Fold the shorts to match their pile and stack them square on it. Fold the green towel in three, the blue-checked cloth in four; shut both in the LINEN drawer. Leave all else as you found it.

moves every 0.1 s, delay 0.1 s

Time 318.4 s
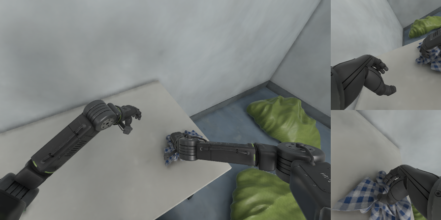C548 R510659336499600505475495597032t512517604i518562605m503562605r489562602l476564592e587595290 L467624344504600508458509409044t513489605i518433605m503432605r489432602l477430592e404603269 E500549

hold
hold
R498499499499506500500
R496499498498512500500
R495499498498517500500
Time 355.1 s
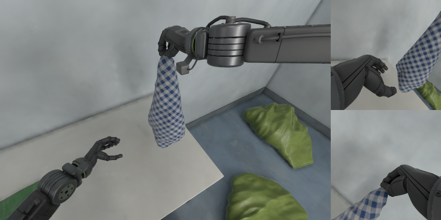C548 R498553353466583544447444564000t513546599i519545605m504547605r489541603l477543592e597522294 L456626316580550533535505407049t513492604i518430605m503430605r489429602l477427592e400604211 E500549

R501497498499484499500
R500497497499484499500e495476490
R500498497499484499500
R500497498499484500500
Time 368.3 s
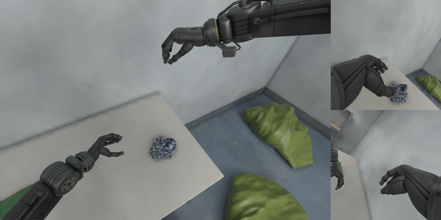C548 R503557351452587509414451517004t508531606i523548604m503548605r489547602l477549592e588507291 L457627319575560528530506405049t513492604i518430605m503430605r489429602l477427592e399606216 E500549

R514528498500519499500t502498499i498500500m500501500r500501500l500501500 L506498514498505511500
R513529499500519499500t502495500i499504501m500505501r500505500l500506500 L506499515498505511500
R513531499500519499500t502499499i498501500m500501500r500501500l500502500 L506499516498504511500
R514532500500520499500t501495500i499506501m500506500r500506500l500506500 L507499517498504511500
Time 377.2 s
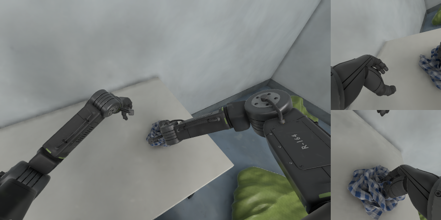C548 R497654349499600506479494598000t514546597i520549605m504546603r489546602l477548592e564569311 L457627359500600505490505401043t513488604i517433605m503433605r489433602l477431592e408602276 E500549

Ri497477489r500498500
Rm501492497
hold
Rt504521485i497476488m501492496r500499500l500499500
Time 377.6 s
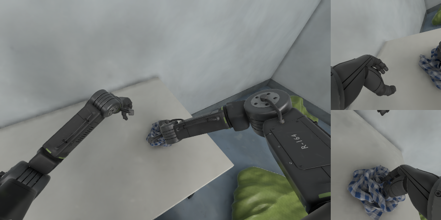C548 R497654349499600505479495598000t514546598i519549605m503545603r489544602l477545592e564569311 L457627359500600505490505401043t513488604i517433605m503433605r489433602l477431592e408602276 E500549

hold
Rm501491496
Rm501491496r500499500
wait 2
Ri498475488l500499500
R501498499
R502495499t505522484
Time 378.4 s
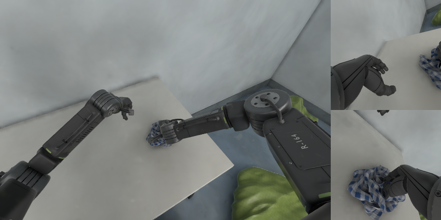C548 R497654349499600505479495598000t513546598i518549606m503545604r489542602l476544592e564569311 L457627359500600505490505401043t513488604i517433605m503433605r489433602l477431592e408602276 E500549

R503491500500499500500
R504488500i498475487m501491495r500499500
R504486499501498500500
R504484499
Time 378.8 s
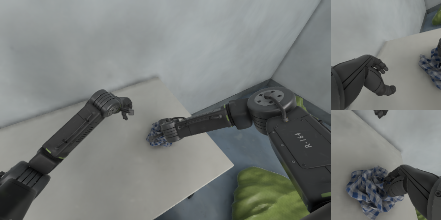C548 R498651350499600505478495597000t513546598i518549606m502545604r489541602l476543592e565567311 L457627359500600505490505401043t513488604i517433605m503433605r489433602l477431592e408602276 E500549

R504484499501498500500
R504486500
R503489499
R502492500
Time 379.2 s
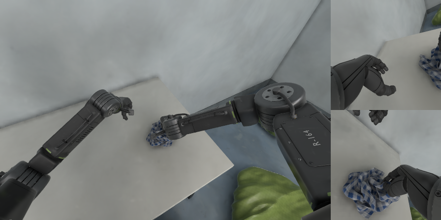C548 R499646350499600506476494597000t513546598i518549606m502545604r489541602l476543592e568564311 L457627359500600505490505401043t513488604i517433605m503433605r489433602l477431592e408602276 E500549

R502494499500499500500
hold
hold
hold
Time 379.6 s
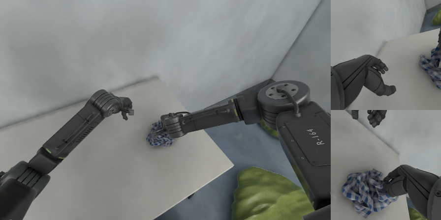C548 R499644350499600506475494597000t513546598i518549606m502545604r489541602l476543592e570562311 L457627359500600505490505401043t513488604i517433605m503433605r489433602l477431592e408602276 E500549

R506497499500499501500t504520486i498476488m502492496e504495500 L503500500t500499500
R513495499500498501500t503515491i498480491m502493497 L506501502r500501500l500501500
R522491499500496500500t502511495i498482493m501495498 L510502504500499500500t500495500i500503500m500502500
R528489499500495500500t502508496i498484494 L514504505500498500500t499500500i500500501m500501500
R531488499500494500500t502506497i499485494m500496498l500499500 L516506506499498501500i500501500
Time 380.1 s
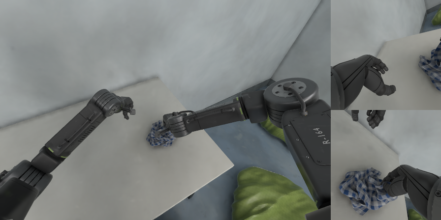C548 R502643350498600506474494596000t514546598i519549606m503545604r489541602l476543592e573560311 L458628360500600505490505401042t513488604i517433605m503433605r489433602l477431592e410602277 E500549

R532489498500493500500t502505498i500485494e528485491 L518507507499498501500t500501500r500501500l500501500
R530491497500493500500t501504499i499486495e527485490 L519507508499498500500
R529492497500493500500t501503499i498487495 L520508508499497500500r500501500
R527493498500493500500m501497498e527493487 L522510507499497500500t500499500m500501500
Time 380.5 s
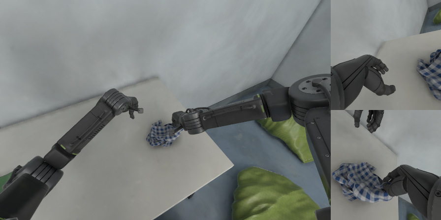C548 R513639350497600506466493594000t513546599i519549606m503545605r489541602l476542592e583555307 L464630363500600503493503400040t513487604i517435605m503434605r489434602l477432592e416603281 E500549

R526494497500492500500t501502499e526498486 L524512507499496500500r500501500l500501500
R525494497500492500500m501497499e526497485 L527514507499496500500t500495500i500502500
R524495497500492500500t501501500i498488496 L528515506499496500500t500499500i500501500m500501500r500501500
R521496497500493500500 L526515505499497500500t500496500i500502500m500502500
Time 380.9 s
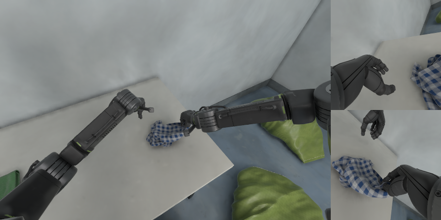C548 R523637349497600506457493590000t513546599i519549606m503545605r489541602l476542592e593553303 L472635366500600501497501400038t513486604i517435605m503435605r489435602l477433592e424604284 E500549

R517497497500494500500 L523514504500497500500t500500501i500500501m500501500r500501500l500501500
R513498497500495500500 L518511503500498500500t500501500
R509498498500496500500 L514508502500498500500
L508504501i500501500
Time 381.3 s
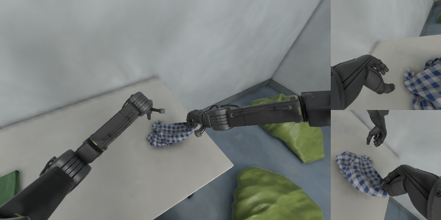C548 R529636349496600506450493586000t513545599i519549606m503545605r489541602l476542592e599551299 L481640368500600500501500400035t513484605i517436606m503436605r489436602l477434592e432605287 E500549

hold
Li500500499
hold
hold
hold
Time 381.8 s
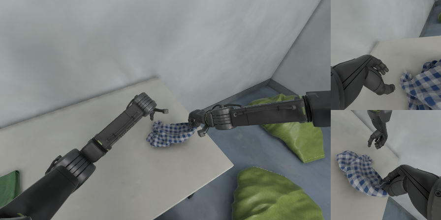C548 R530636349496600506448493585000t513545599i519549606m503545605r489541602l476542592e600551298 L483641369500600500502500400036t513485604i517436605m503436605r489436602l477434592e435605287 E500549

hold
hold
L498499499
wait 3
L502502500500498500500
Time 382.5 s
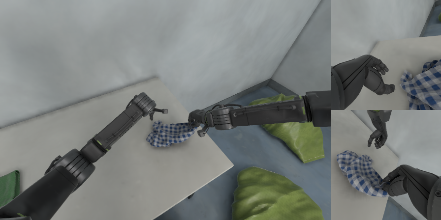C548 R530636349496600506448493585000t513545599i519549606m503545605r489541602l476542592e600551298 L482641369500600500502500400036t513485604i517436605m503436605r489436602l477434592e434605287 E500549

L506505502500496500500t500499500i500501500m500501500r500501500l500501500
L510510505499494500500t500495500i500502500e514495508
L512513507499492500500t500498500m500502500r500502500e515491512
L512515508499491500500t500497500l500501500
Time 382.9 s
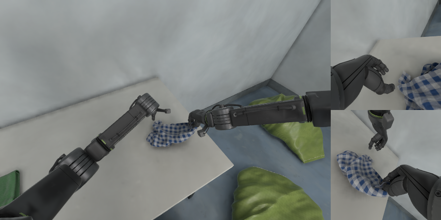C548 R530636349496600506448493585000t513545599i519549606m503545605r489541602l476542592e600551298 L485644370500600499507499400033t513483604i517437605m503437605r489437602l477435592e437605288 E500549

L510516507500490500500t501493499i500504500m500503500l500502500
L508517504500490500500t500499500i500500501m500501500
L507517503500490500500t500502500i500500501r500501500
L505518502500492500500i500499500
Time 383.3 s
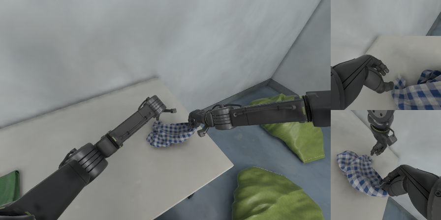C548 R530636348496600506448493585000t513545599i519549606m503545605r489541602l476542592e599551298 L488649372500600498517498402026t513479604i517440605m504440605r489438602l477437592e443603291 E500549

L504519501500494500500
L502518500500496500500
L501516499500497500500i500501500
L500512499
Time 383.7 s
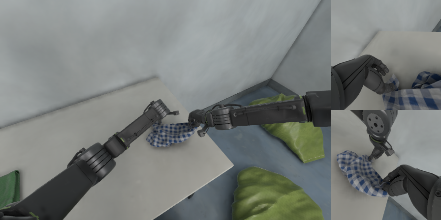C548 R530636349496600506448493585000t513545599i519549606m503545605r489541602l476542592e599551298 L490656373500600498525498403030t513482604i517439605m503439605r489439602l477437592e449603291 E500549

L500509499501498500500
L500505499
hold
hold
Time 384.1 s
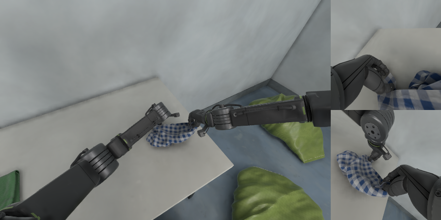C548 R530636349496600506448493585000t513545599i519549606m503545605r489541602l476542592e599551298 L490660374500600498528499404030t512482604i517440605m503439605r489439602l477437592e451603291 E500549

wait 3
Lt500500501
hold
hold
Lt501500500
hold
Lt501498500i500502500m500502500r500502500l500501500
L499501498t501494499i500503500m500501500r500507500l500507500
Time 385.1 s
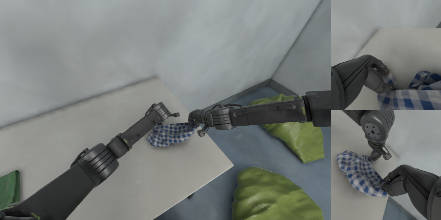C548 R530636349496600506448493585000t513545599i519549606m503545605r489541602l476542592e599551298 L490660374500600498528498404030t512482605i517440605m503439605r489439602l477437592e451603291 E500549

L499501497t500497500m500502500r500503500l500501500
L499501496t500497500m500501500r500505500l500504500
L499500496t501493498i500503499m500502499r500504500l500504500
Lt500497500i500503500m500505500r500502500l500503500
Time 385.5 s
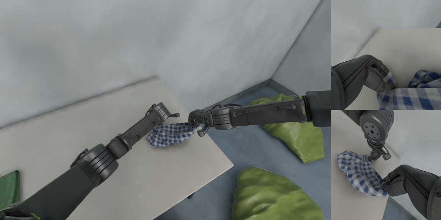C548 R530636349496600506448493585000t513545599i519549606m503545605r489541602l476542592e599551299 L490660373500600498528499404023t513478604i517443605m504441605r489444603l477441592e451604291 E500549

L499500497t500498500i500502500m500501500r500502500l500504500
L500500496t500494499i500504499m500501500r500502500
L500500496t501487496i500508498m500503499r500503500l500504500
L500500496
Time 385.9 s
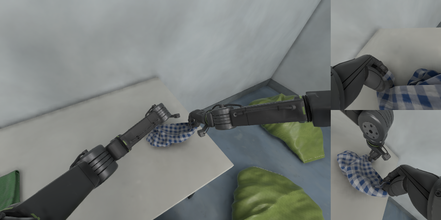C548 R530636349496600506448493585000t513545599i519549606m503545605r489541602l476542592e599551298 L490660372500600498528499404014t513472603i517447605m504444605r489448603l477446592e451604290 E500549

L500499496m500503499r500502500
L500499496t500496499i500503499m500503499r500502500l500502500
L500499496i500503499r500502500
L500499497t500497499
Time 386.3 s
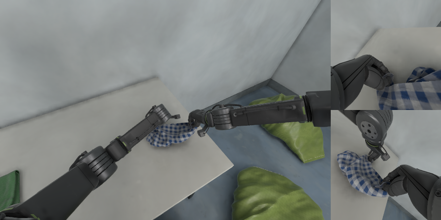C548 R530636349496600506448493585000t513545599i519549606m503545605r489541602l476542592e599551298 L491660371500600499528499404001t514464601i517451604m504448604r489450603l477449592e450605289 E500549

L500499497t500496499i500504499m500501500r500502500l500501500
hold
Lm500501500l500501500
Lt501496499i500505499m500501500r500501500l500502500
hold
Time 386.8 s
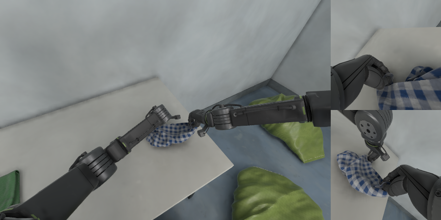C548 R530636349496600506448493585000t513545599i519549606m503545605r489541602l476542592e599551298 L491660371500600499528499404000t513463601i518451604m504450603r489453603l477451592e450605289 E500549

Lt501495498m500501500r500501500
Li499506498m500502500r500501500
Ll500501500
Lr500501500
L499497499t501494498
L498495500500501500500i500506498
L498494500m500501500r500501500
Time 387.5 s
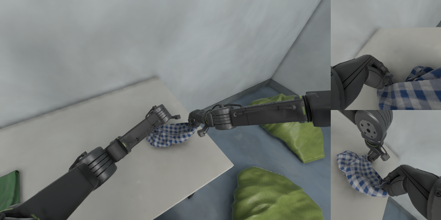C548 R530636349496600506448493585000t513545599i519549606m503545605r489541602l476542592e599551298 L491660371500600499528499404000t513463601i517452604m504452604r489454603l476453592e450605289 E500549

L497493501500502500500i500507498l500501500
L497493501501503500500
L497493501t500494498
L497493501501503500500t500493498m500501500
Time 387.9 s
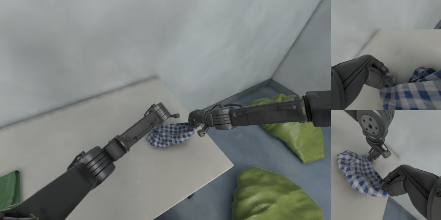C548 R530636349496600506448493585000t513545599i519549606m503545605r489541602l476542592e599551298 L490657371500600499525499403000t514463602i518452605m504452604r489455603l476454592e449605289 E500549

L497493500r500501500
L497493501501503500500i499507498l500501500
L497494501t500492497i499508498m500502500r500502500
L498496500500502500500i499508497
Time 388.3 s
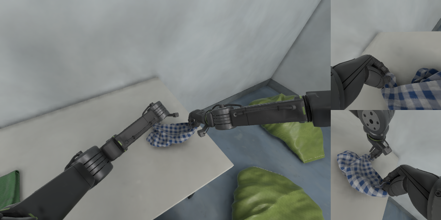C548 R530636349496600506448493585000t513545599i519549606m503545605r489541602l476542592e599551298 L489655372499600500522500403000t514463602i518452605m504453604r489456603l476454592e447605289 E500549

Li499509497l501501500
Lm500502499l501502500
L499499499
Lt501491496r500501500
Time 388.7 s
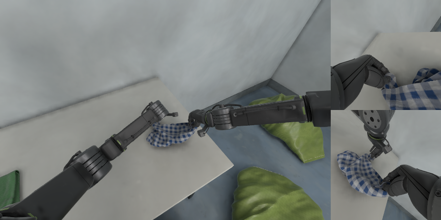C548 R530636349496600506448493585000t513545599i519549606m503545605r489541602l476542592e599551298 L489655372499600500521500402000t513463603i517453605m504454604r489457603l477456592e446605290 E500549

L498498499
R499498497500498500500e501503499 L495495500501500500500
R498495495500496500500e504502497 L491490500
R497491492500494500500e505501496 L486482501502500500500
R495488490500492500500 L481477501
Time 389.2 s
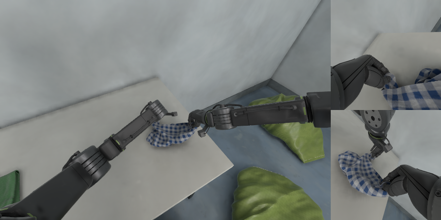C548 R530636348496600505447493584000t513545599i519549606m503545605r489541602l476542592e600551298 L488653372499600500521500402000t513463603i517453605m503454604r489458603l477457592e445605289 E500549

R494486489500491500500 L478473501502500500500e477495503
R494485488500491500500e503490497 L477472500
R493483489501491500500e503491497 L478471499502500500500
R493483489501491500500e503489497 L480471498502499501500
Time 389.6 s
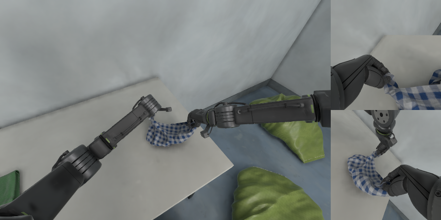C548 R529631345495600505439493579000t513545599i519549606m503545605r489541602l476542592e602548296 L481645373499600502521503402000t513463603i517453605m503454604r489458603l477457592e437604290 E500549

R492481490501492501500e501487498 L481470497502499501500
R492481489500492501500e502490497 L482470497502499501500e481492503
R491479490501493501500e503491496 L482468497503499500500e467473513
R490478489501493501500e502490497 L482469496503498500500e460458518
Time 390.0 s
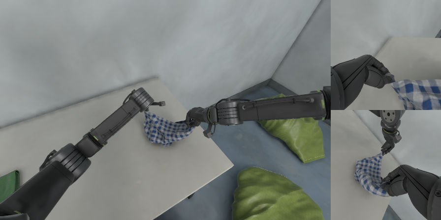C548 R526625341494600506431492572000t513545599i519549606m503545605r489541602l476542592e604545295 L474634372498600505522505403000t513463603i517453605m503454604r489458603l477457592e430602290 E500549

R490477490501493501500e501486498 L480470495502498501500e459451518
R490476489501493501500e501487497 L480470495501498501500e465452515
R490475490501493501500e501488497 L481469495501498501500e470454511
R490475490501493502500 L482469495502498500500e474456508
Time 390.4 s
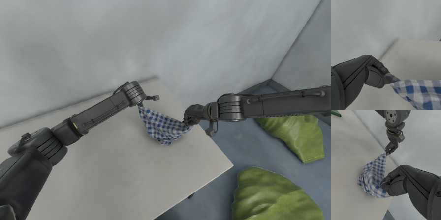C548 R523617338492600506425490566000t513545599i519549606m503545605r489541602l476542592e605541293 L468624371497600509524509403000t513463603i517453605m503454604r489458603l477457592e417587295 E500549

R490475490501493502500 L483468495502498500500e477458505
R490474490501492502500e499485497 L484468495502498500500e480460503
R490474490501492501500e500488497 L485467494e483462502
R490473490501493501500 L485467494502498501500e484462500
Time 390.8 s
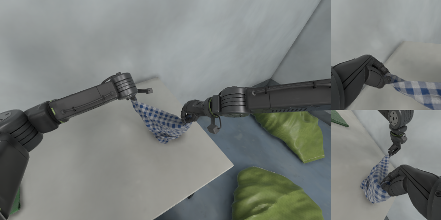C548 R520609335490599507420488559000t513545600i519549606m503545605r489541602l476542592e605536292 L462613370497599511526512404000t513463603i517453605m504454604r489458603l477457592e408572297 E500549

R490472490501494501500 L486467494502498501500e488464500
R490472490501495502500 L487468494503498501500e487466497
R491472489501495502500 L488467494503499501500e490467497
R491472489501496503500 L488467494504499501500e490467496
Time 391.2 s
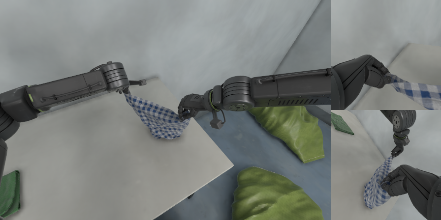C548 R516599332488599507416486553000t513545600i519549606m503545605r489541602l476542592e606531290 L458602368496599514528515405000t513463603i517453605m504454604r489458603l477457592e403560297 E500549

R491471490501496503500e499492496 L489466494504499502500e492468495
R491471490501497503500e499487495 L489467495504498502500e493469494
R491470491501496502500 L490466495504498502500e493470493
R491470490501497502500 L490467495504498501500e494470492
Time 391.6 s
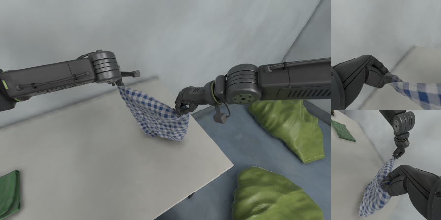C548 R513589329484598508414482548000t513545600i519549606m503545605r489541602l476542592e606527288 L453590367494598519529520406000t513463603i517453605m504454604r489458603l477457592e399548294 E500549

R491469490501496502500 L490466494504498501500e494472491
R491468490501497503500 L490466494504498502500e494473490
R492467490501496503500 L490466494505498502500e496473490
R492467490501497503500 L491466495505498502500e497474490
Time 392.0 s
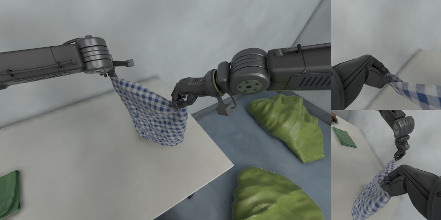C548 R510578326482598509413480544000t513545600i519549606m503545605r489541602l476542592e606522285 L450578365492597524531525408000t513463603i517453606m504454604r489458603l477457592e397538291 E500549

R492467490501497502500 L492465495504499502500e498475490
R491466491501497502500r500499500 L492465495504499502500e499474489
R491466491501496502500 L492465495504499501500e500473488
R492466491501496503500 L493465495505498501500e501471487
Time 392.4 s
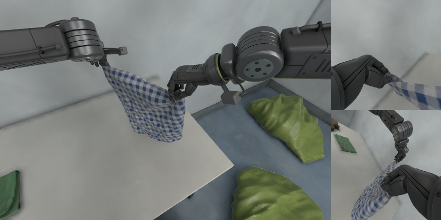C548 R507567323479597509412477541000t513545600i519549606m503545605r489541602l476542592e606518283 L447567364489595529532531410000t513463602i517453606m504454604r489458603l477457592e396529287 E500549

R493468491501497503500 L494468496504498501500e503472488
R494471492501498502500 L495472496503498502500e504475489
R495478494501498501500 L496478497502499501500e504480491
R496484495501498501500 L497483497502499501500e503485493
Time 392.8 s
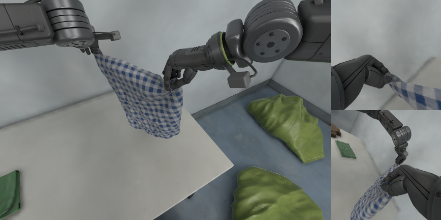C548 R504555321475596509411474537000t513545600i519549606m503545605r489540602l476542592e606516282 L444555363487593533533536413000t513463602i517453606m504454604r489458603l477457592e396519283 E500549

R498491497
R499495498
hold
L500499499
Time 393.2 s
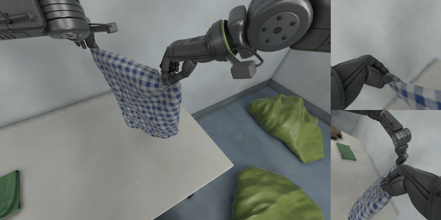C548 R503551320475596510411473536000t513545600i519549606m503545605r489540602l476542592e605515282 L444551363486593535534537414000t513463602i517453606m504455604r489458603l477457592e397515281 E500549

hold
hold
hold
hold
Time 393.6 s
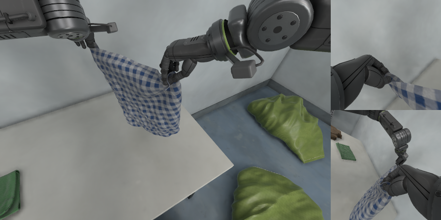C548 R503551320474596510411473536000t513545600i519549606m503545605r489540602l476542592e605515282 L444551363486593535534537414000t513463602i517453606m504455604r489458603l477457592e397515281 E500549

hold
hold
hold
hold
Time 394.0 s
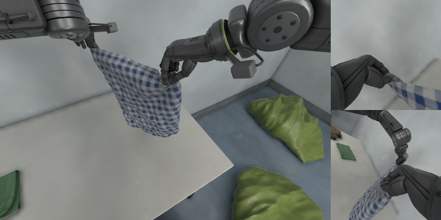C548 R503551320474596510411473536000t513545600i519549606m503545605r489540602l476542592e605515282 L444551363486593535534537414000t513463602i517453606m504455604r489458603l477457592e397515281 E500549

hold
hold
hold
hold
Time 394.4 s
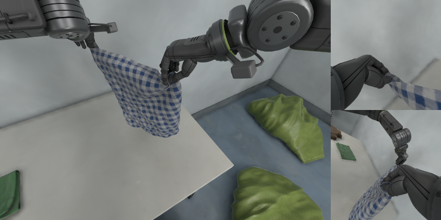C548 R503551320474596510411473536000t513545600i519549606m503545605r489540602l476542592e605515282 L444551363486593535534537414000t513463602i517453606m504455604r489458603l477457592e397515281 E500549

hold
hold
hold
hold
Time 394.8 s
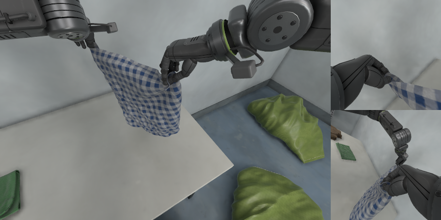C548 R503551320474596510411473536000t513545600i519549606m503545605r489540602l476542592e605515282 L444551363486593535534537414000t513463602i517453606m504455604r489458603l477457592e397515281 E500549

hold
hold
R501500504 L499500503
R501501511500501500500 L498500507e505496502
R501501520 L496501514e507493502
